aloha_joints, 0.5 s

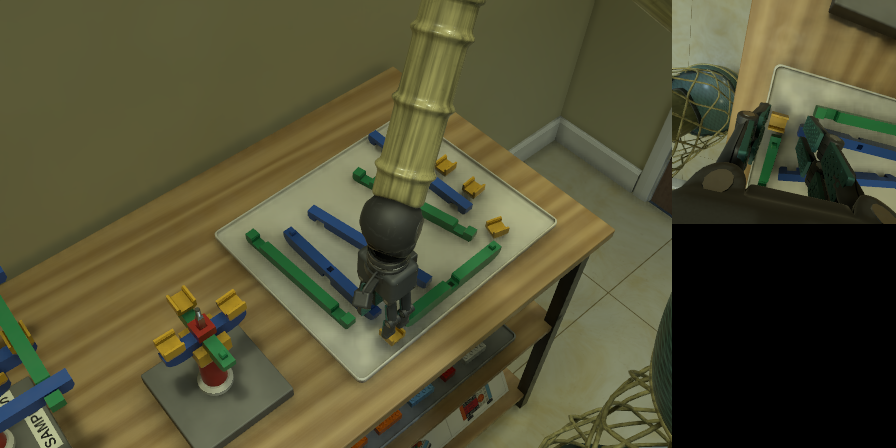R joints 123 8 35 119 -75 -34 26, 577 0 106, 0 0 -100, 87 -50 0, 46. Torso joints 704. Base. Camera 420 650 1147, 22 -59 -78, -94 -34 0
[2.147, 0.140, 0.605, 2.084, -1.304, -0.596, 0.457, 0.41, 0.704, 0.000, 0.000, 0.000]

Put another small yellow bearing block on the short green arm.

[2.106, 0.100, 0.547, 2.095, -1.407, -0.523, 0.553, 0.41, 0.705, 0.000, 0.000, 0.000]
